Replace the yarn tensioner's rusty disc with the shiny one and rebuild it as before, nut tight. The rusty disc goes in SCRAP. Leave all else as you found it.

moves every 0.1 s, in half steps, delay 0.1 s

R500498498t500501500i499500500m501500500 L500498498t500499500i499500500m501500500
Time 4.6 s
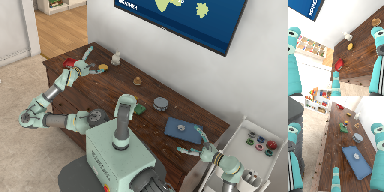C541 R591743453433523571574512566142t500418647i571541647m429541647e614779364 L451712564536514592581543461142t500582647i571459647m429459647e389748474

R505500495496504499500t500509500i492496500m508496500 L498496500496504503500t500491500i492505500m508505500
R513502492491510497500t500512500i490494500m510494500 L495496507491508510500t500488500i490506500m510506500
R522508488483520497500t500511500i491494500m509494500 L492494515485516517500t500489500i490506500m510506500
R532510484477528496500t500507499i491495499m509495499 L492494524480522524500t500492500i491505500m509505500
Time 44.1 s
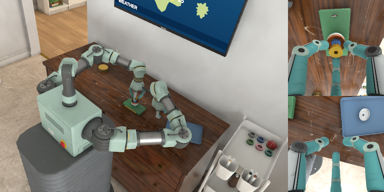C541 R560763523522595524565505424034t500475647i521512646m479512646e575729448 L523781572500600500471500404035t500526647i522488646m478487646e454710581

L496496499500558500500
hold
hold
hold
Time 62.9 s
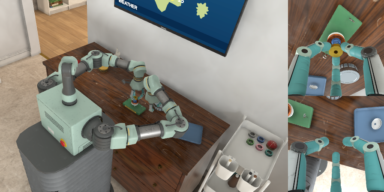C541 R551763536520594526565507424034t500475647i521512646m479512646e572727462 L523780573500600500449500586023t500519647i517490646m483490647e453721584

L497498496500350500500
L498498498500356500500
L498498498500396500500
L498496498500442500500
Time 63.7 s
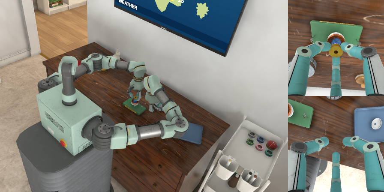C541 R551763536520594526565507424034t500475647i521512646m479512646e572727462 L523780573500600500400500505024t500519647i517490646m482490647e453726584

L498496498
L498494498
L498490498
L498488498
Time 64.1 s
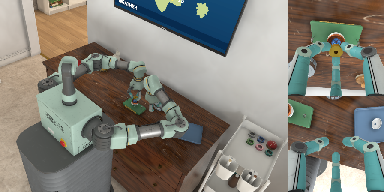C541 R551763536520594526565507424034t500475647i521512646m479512646e572727462 L523780573500600500400500505024t500519647i517490646m482490647e453726584

L498488498
L498488498
hold
hold
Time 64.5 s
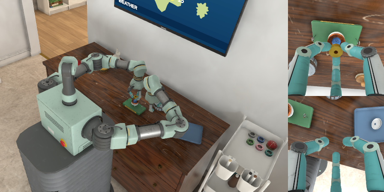C541 R551763536520594526565507424034t500475647i521512646m479512646e572727462 L523779572500600500400500505024t500519647i517490646m482490647e453725584

hold
L498496500
hold
Li490507495
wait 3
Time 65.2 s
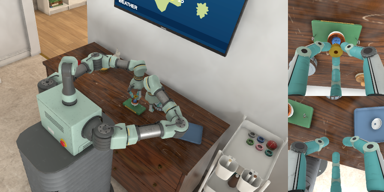C541 R551763536520594526565507424034t500475647i521512646m479512646e572727462 L523778572500600500400500505024t500519647i517490646m482490647e453724584

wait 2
L494472501501498496500
L487448506505498491500
L468430524513500480500
L444434542520500472500e415486547
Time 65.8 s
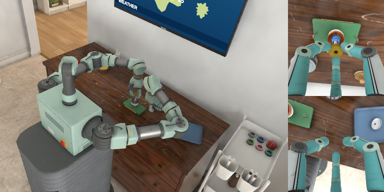C541 R551763536520594526565507424034t500475647i521512646m479512646e572727462 L522774573503600501400503504024t500519647i517490646m482490647e452723585

L425448559525500465500
L412460570527500465500t500489495i488508494m514509493
L406468579526500471500t500487494i486508493m516510492
L403470583523500482500t500486494i485509492m517511491
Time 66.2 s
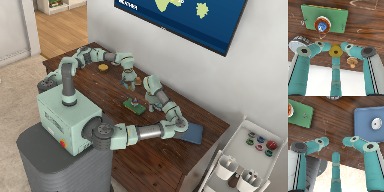C541 R551763536520594526565507424034t500475647i521512646m479512646e572727462 L511766583521597515402520506024t500519647i517490646m482490647e436721593

L401470586517498493500
L401468588512498502500t500490496i490507495m512508494
L399470588509498507500
L399470588508498509500
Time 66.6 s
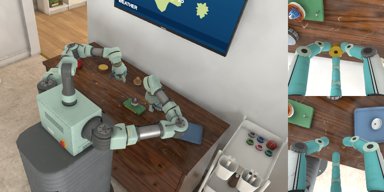C541 R550763536520594526565507424034t500475647i521512646m479512646e572727462 L496761597525594524403524507024t500519647i517490646m482490647e416720598

L399470588508498509500
L399468588508498509500
L399468588508498509500
L401468588508498509500
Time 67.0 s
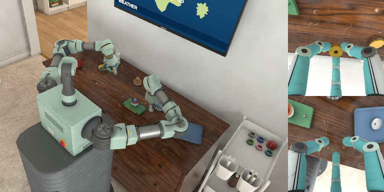C541 R550763536520594526565507424034t500475647i521512646m479512646e572727462 L479757612521594528402519508024t500520647i517490646m482490647e401717599

L401468588508498511500
L401470588508496511500
L405470585508496511500
L410472578
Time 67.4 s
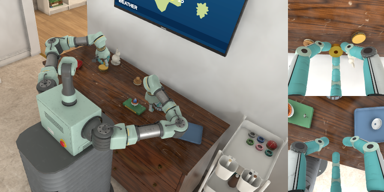C541 R550763536520594526565507424034t500475647i521512646m479512646e572727462 L463752627515593532401514507024t500520647i517490646m482490647e388714598

L426476565
R498498500 L441480548502500502500
R483498519 L466486528502500502500
R467500542502500502500e484494549 L484492511
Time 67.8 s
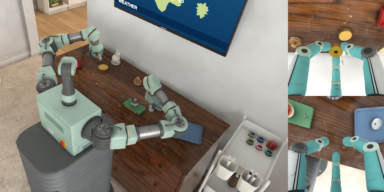C541 R550763536520594526565507424034t500475647i521512646m479512646e572727462 L451749638513593534401511506024t500520647i517490646m482490647e380713596

R443500572505498505500e474492575
R429500593508498509500
R417500607504498513500
R415502612499498516500
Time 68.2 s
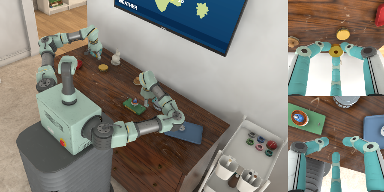C541 R541763548517594528565511425034t500475647i521512646m479512646e568726472 L450748639512593534401511507024t500520647i517490646m482490647e379712595

R421500607485498519500
R429502597471500519500
R439516583461500519500
R449534570458500517500
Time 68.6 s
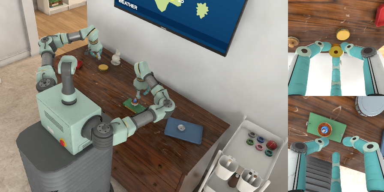C541 R529764565507598519565510424034t500475647i521512646m479512646e557724491 L450749639512593534401511506024t500520647i517490646m482490647e379712595

R465552546467500512500
R482558523479500508500e449528547
R495544505
hold
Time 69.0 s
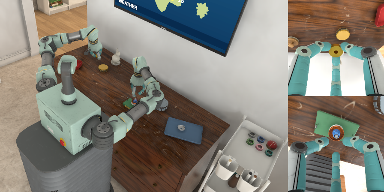C541 R522773573500600500564500424034t500475647i521512646m479512646e544723505 L450749639512593534401511506024t500520647i517490646m482490647e379712595

R502504498
hold
hold
hold
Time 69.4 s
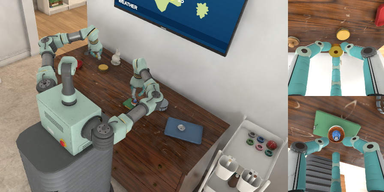C541 R523774573500600500564500424034t500475647i521512646m479512646e543725506 L450748639512593535401511506024t500520647i517490646m482490647e379713595

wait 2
R503498493 L503496495
hold
L503496495
hold
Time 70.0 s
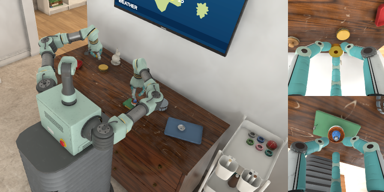C541 R523775573500600500564500424034t500475647i521512646m479512646e544725506 L450748639512593534401511506024t500520647i517490646m482490647e379713595

hold
hold
R500510498
R500524498
R500538498
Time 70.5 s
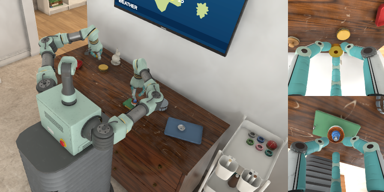C541 R523775573500600500564500424034t500475647i521512646m479512646e544726505 L450748639512593534401511506024t500520647i517490646m482490647e379713595

R499542496
R499542496
R499538496
R499524496
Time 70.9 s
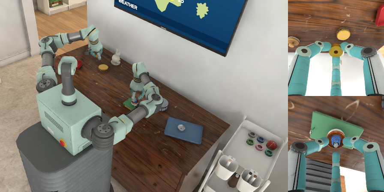C541 R523782573500600500564500424034t500475647i521512646m479512646e544730505 L450748639512593534401511506024t500520647i517490646m482490647e379713595

Lt500489495i490506495
hold
hold
Rt500504500i497498500m503498500
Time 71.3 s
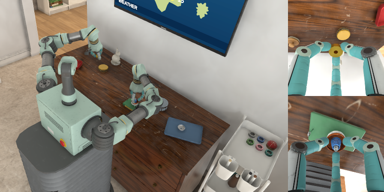C541 R523785573500600500564500424034t500475647i521512646m479512646e544732505 L450748639512593534401511506024t500519647i517490646m482490647e379713595

Rt500505500i496498500m504498500
Rt500505500
Rt500505500i496498500m504498500
Rt500505500i496498500m504498500
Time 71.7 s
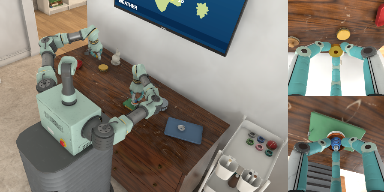C541 R523785573500600500564500424025t500480647i518510646m482510646e544732505 L450748639512593534401511506024t500519647i517490646m482490647e379713595

Rt500505500i496498500m504498500
Rt500505500i496498500m504498500
Rt500505500i496498500m504498500
Rt500499500i500499500m504497500
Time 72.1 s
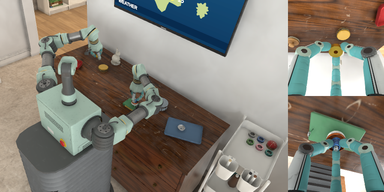C541 R523785573500600500564500424015t500485647i514508647m486508647e544732505 L450748639512593534401511506024t500519647i517490646m482490647e379713595

Rt500503498i497498498m503498498
Rt500507497i492495496m507496496
Rt500508497i492496496
R500494498
R500478498t500506497m507496496
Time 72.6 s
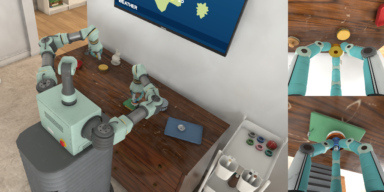C541 R523785573500600500564500424013t500486647i513507646m488508646e544732505 L450748639512593534401511506024t500519647i517490646m482490647e379713595

R502456498
R501436496502500500500
R503426491506500497500
R514428473517500493500e535476468
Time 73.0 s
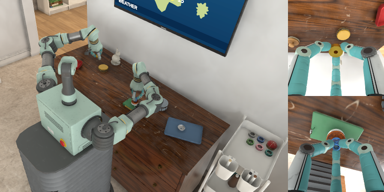C541 R523780573500600500564500424013t500487646i513508646m488508646e544729505 L451748639512593534401511506024t500519647i517490646m482490647e379713595

R528436453529500489500
R543458432538500487500
R553480418540500485500
R559500407534500484500
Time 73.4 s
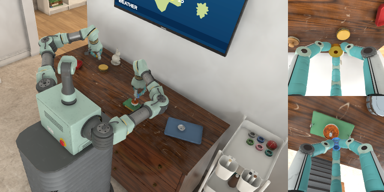C541 R527770568505599513565507424013t500487646i513508646m488508646e552726497 L450748639512593534401511506024t500519647i517490646m482490647e379712596

R565516402522500486500
R560534411499500494500e550532410
R552556424479500506500
R540576447464500514500
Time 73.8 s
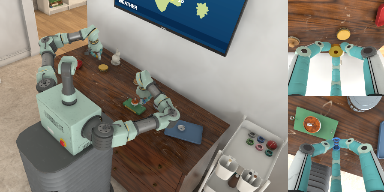C541 R537771553512595528565513426013t500487646i513508646m488508646e565731478 L451748639512593534401511506024t500519647i517490646m482490647e379712595

R529588465461500519500 L500496498
R517596481464500516500 Lm513507494
R509594490472500513500
R503586493481500509500
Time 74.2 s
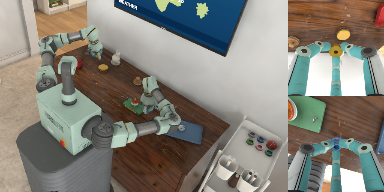C541 R542785546504600508565504424013t500487646i513508646m488508646e566736476 L450748639512593534401511506024t500519647i518490646m482490647e379712596

R501568496
R499542496
R500520498
hold
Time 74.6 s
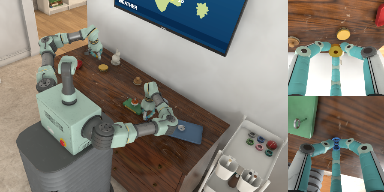C541 R543798545500600499565500424013t500487646i513508646m488508646e564742478 L450748639512593534401511506024t500519647i518490646m483489647e379712595

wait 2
Rt500503499i496498498m503497498
R500498498502502500500t500499500i500499500m501500500
Rt500498500i501501500m499501500
Rt500497500i502501500m498501500
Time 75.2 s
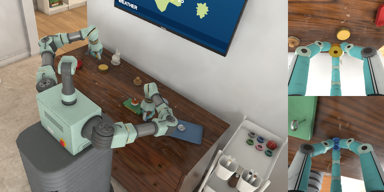C541 R543798546500600500564500424014t500486647i513508646m487508646e563742478 L450748639512593534401511506024t500519647i518490646m483489647e379712595

R499498496500502500500t500497500i503502500m497502500
R499494496t500492500i507504500m493504500
R499476496t500484500i514508500m486508500
R500454498t500479500i518510500m482510500
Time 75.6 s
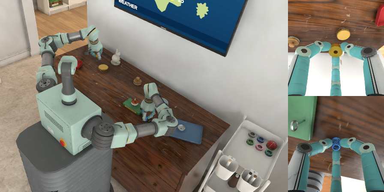C541 R543799546500600500563500423023t500481647i517510647m484510646e564743478 L450748639512593534401511506024t500519647i518490646m483489647e379712595

R500430498508500497500t500485500i513508500e508468497
R498414498515500491500m492504500e510466490 Lm512509494
R492404503526500485500
R486400511533500482500i501500500
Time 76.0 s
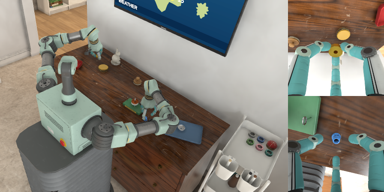C541 R542790546502600503563501423061t500461647i533520647m467519647e565738477 L450748639512593534401511506024t500519647i518490646m483489647e379712595

R474402525539500481500
R462412541538498485500
R450428563523498494500 Li489505496
R439446583505498503500
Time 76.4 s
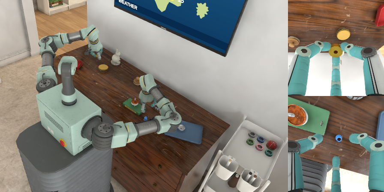C541 R539774550512597523564510424063t500461647i534520647m466520647e566732476 L450748639512593534401511506024t500519647i518490646m482490647e379712595

R436464592484498511500
R438480590470498515500
R444502578462498517500 Li489507495
R452524567462500515500
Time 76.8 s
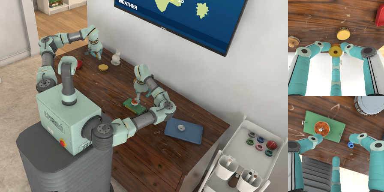C541 R530767564508598519565510424063t500461647i534520647m466520647e557725491 L450748639512593534401511506024t500519647i517489646m482490647e379712595

R467544544471500511500e424510578
R484550523483500507500
R495538505492500503500
R500520498
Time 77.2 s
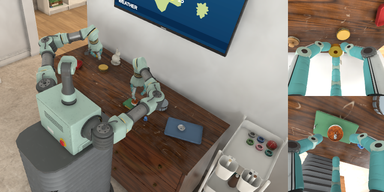C541 R523773573501600501564500424063t500461647i534520647m466520647e544724505 L450748639512593534401511506024t500519647i517489646m482490647e379712595

hold
hold
hold
hold
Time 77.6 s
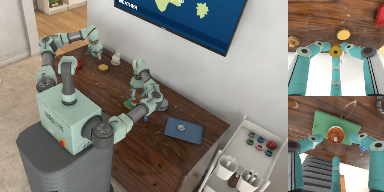C541 R523776573500600500564500424063t500461647i534520647m466520647e543726506 L451748639512593535401511506024t500519647i517489646m482490647e379712595

hold
R502514498
R502530498
R502546498
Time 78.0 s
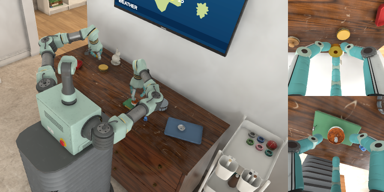C541 R523777573500600500565500424063t500461647i534520647m466520647e544726506 L450748639512593534401511506024t500519647i517489646m482490647e379712595

R499552496
R499550496 Lt499491496i489507494m513507493
R499546496
R501530496
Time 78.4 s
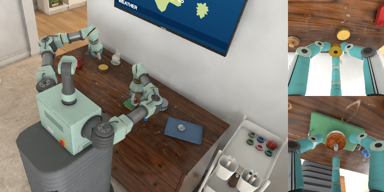C541 R523785573500600500564500424063t500461647i534520647m466520647e544732505 L450748639512593534401511506024t500519647i517490646m482490647e379712595

hold
hold
R500498498
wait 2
Rt500505500i496497500m504497500
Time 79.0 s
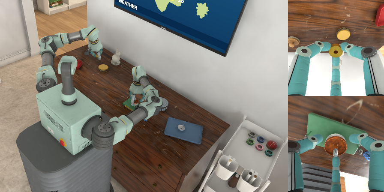C541 R523789573500600500564500424063t500461647i534520647m466520647e544734505 L450748639512593534401511506024t500519647i518490646m483489647e379712595

hold
Rt500505500i496498500m504498500
Rt500505500i496498500m505498500
Rt500505500i496498500m504498500
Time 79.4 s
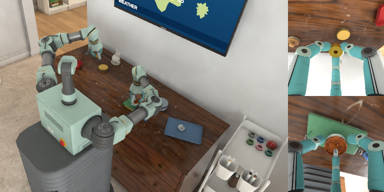C541 R523789573500600500564500424053t500466647i530517647m470517647e543734505 L450748639512593534401511506024t500519647i518490646m483489647e379712595

Rt500505500i496498500m504497500
Rt500505500i496498500m504497500
Rt500501500i496498500m501500500
Rt500502499i499499499m501499499
Rt500505498i495497498m506496498
Rt500509497i491495496m511494496 Lm512508495
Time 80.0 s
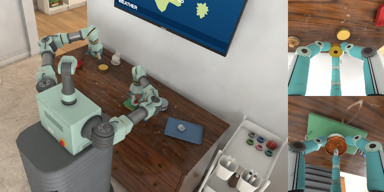C541 R523788573500600500564500424044t500471647i526515647m473516647e543734505 L450748639512593534401511506024t500519647i518490646m483489647e379712595

Rt500510497i489494496m513493496
R499486496m512493496
R499464496
R499442496502502500500
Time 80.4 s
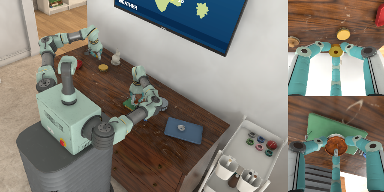C541 R523788573500600500564500424042t500472647i525514646m475515646e543734505 L450748639512593534401511506024t500519647i517490646m482490647e379712595

R499430496506506499500
R498428498512514498500e507472495
R492432503520522497500e509488492
R488438510526530496500e509500490
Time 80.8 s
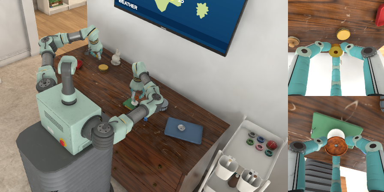C541 R523779573501600502562501422042t500472647i525514646m475515646e545728505 L450748639512593534401511506024t500519647i517490646m482490647e379712595

R483448517532534497500e507500495
R478460524532536499500e505498495 Lm513508493
R476470526533536501500e503502495
R472478529531538505500e498502502
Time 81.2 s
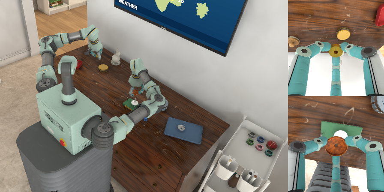C541 R521770576505598518548513413042t500472647i525514646m475515646e546728503 L451748639512593534401511506024t500519647i517490646m482490647e379712595

R473482531532538507500e496506503
R471486533528540511500e493502507
R471488535523540514500m511492496e484500515
R470488538516540520500e479494520
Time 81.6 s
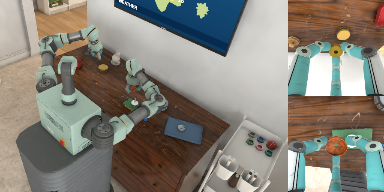C541 R516767582507594533528530409042t500472647i525514646m475515646e546728503 L451748639512593534401511506024t500519647i517490646m482490647e379712596

R470488538508540525500e472496525
R468486540507540527500e465504530
R469486542505540528500
R465484544504542524500
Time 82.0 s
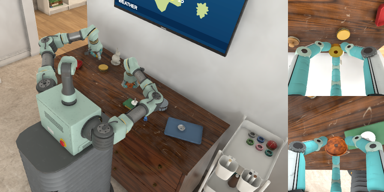C541 R511766589504592538503538408042t500472647i525514646m474515646e543727506 L450748639512593534401511506024t500519647i517490646m482490647e379712595

R462484549503542520500e443488544
R460484549502540514500e436478543
R463484545501532508500e438468541
R473486533501524504500
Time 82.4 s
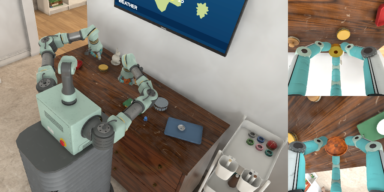C541 R505764597502592539477538411042t500472647i525514646m474515646e535726512 L451748639512593534401511506024t500519647i517490646m482490647e379712595

R485490517
hold
hold
hold
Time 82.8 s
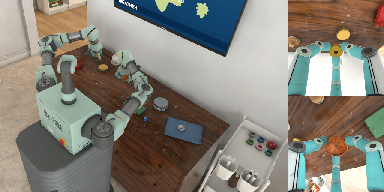C541 R502762602504592539467538414042t500472647i525514646m474515646e529723516 L450748639512593534401511506024t500519647i517490646m482490647e379712596

hold
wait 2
B500502501
B502508503
B503516507
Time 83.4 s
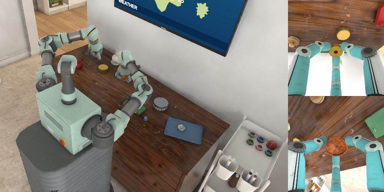C541 R502762602504592539467538414042t500472647i525514646m474515646e529723516 L450748639512593534401511506024t500519647i517490646m482490647e379712596

Lt499490496i490507495 B505526511
B506535515
B508543518
B509549522
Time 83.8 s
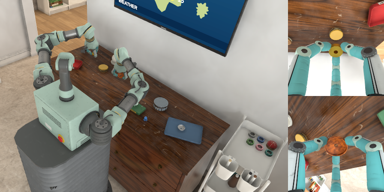C541 R493762610503592539469538413042t500472647i525514646m474515646e521723526 L440748646511593535401510504024t500520647i518490646m483490647e370712601

B510555524
B511560526
B511565527
B512567529
